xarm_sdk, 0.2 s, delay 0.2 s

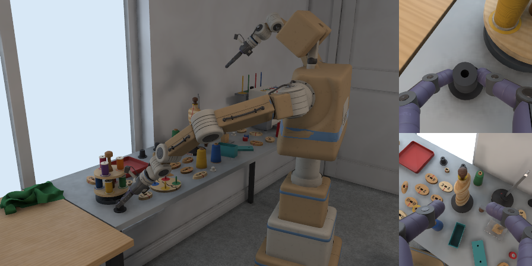R 490 -315 487, 68 19 -71, 26 -96 0, 47, tips 0 -32 146, 0 32 147. L 625 454 34, 68 18 -71, 26 -97 0, 22, tips 0 19 145, 0 -19 146. Base. Camera -214 1492 721, 41 -86 -30, -90 -43 0
right.set_servo_cartesian([489.7, -314.9, 487.2, 179.9, -45.0, 15.4])
right.set_gripper_position(319)
right.move_thumb(0.0, -32.2, 146.2)
right.move_index(0.0, 31.8, 146.8)
left.set_servo_cartesian([624.9, 454.2, 33.9, 179.9, -45.1, 15.2])
left.set_gripper_position(147)
left.move_thumb(0.0, 19.0, 145.3)
left.move_index(0.0, -19.4, 146.0)
base.move(0.0, 0.0, 0.0)

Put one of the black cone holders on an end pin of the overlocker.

right.set_servo_cartesian([489.9, -315.0, 487.2, 179.9, -45.0, 15.3])
right.set_gripper_position(323)
right.move_thumb(0.0, -32.4, 146.2)
right.move_index(0.0, 32.3, 146.8)
left.set_servo_cartesian([604.3, 446.5, 72.7, 179.9, -45.0, 13.8])
left.set_gripper_position(41)
left.move_thumb(0.0, -5.7, 133.9)
left.move_index(0.0, 17.0, 125.4)
base.move(0.0, 0.1, 0.0)
